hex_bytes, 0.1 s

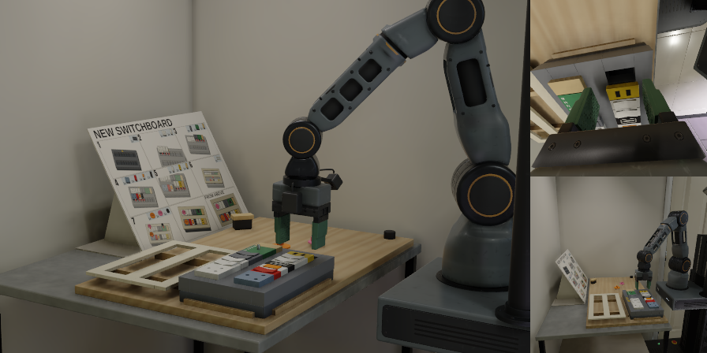R 70 406 1581, -1 100 0, 87 0 -49, 63. Base. Camera 504, 0 18 98, 100 -1 0

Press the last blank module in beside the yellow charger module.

89D7647E78027FD787551800800800
